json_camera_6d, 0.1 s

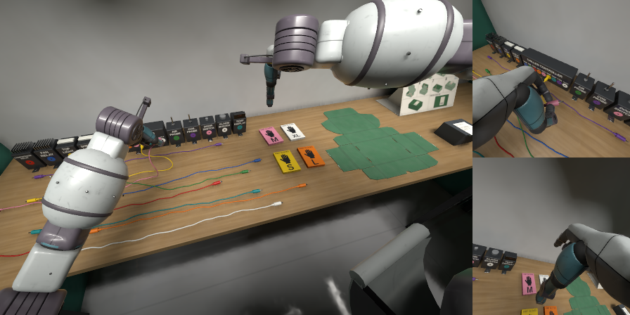R 116 -244 621, 4 39 92, 12 -92 38, 85, tips 21 -14 152, 22 129 153, 9 54 93. L -312 -56 739, 38 31 87, 87 19 -45, 0, tips 24 -44 133, 27 -70 135, 9 -55 78. Base. Head -27 47. Camera 656, 0 -68 -73
{"right": {"position": [0.116, -0.244, 0.621], "rotation": [-0.992, -0.096, 0.080, 0.119, -0.918, 0.379], "gripper": 0.085, "thumb": [0.021, -0.014, 0.152], "index": [0.022, 0.129, 0.153], "middle": [0.009, 0.054, 0.093]}, "left": {"position": [-0.312, -0.056, 0.739], "rotation": [0.307, -0.931, 0.197, 0.872, 0.192, -0.451], "gripper": 0.000, "thumb": [0.024, -0.044, 0.133], "index": [0.027, -0.070, 0.135], "middle": [0.009, -0.055, 0.078]}, "base": [0.000, 0.000, 0.000], "head": [-0.470, 0.821]}

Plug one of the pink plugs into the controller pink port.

{"right": {"position": [0.116, -0.244, 0.621], "rotation": [-0.992, -0.095, 0.081, 0.119, -0.917, 0.380], "gripper": 0.086, "thumb": [0.021, -0.014, 0.152], "index": [0.022, 0.129, 0.153], "middle": [0.009, 0.054, 0.093]}, "left": {"position": [-0.352, -0.048, 0.747], "rotation": [0.143, -0.964, 0.222, 0.929, 0.054, -0.367], "gripper": 0.000, "thumb": [0.025, -0.054, 0.128], "index": [0.029, -0.060, 0.130], "middle": [0.009, -0.055, 0.078]}, "base": [0.000, 0.000, 0.000], "head": [-0.470, 0.821]}
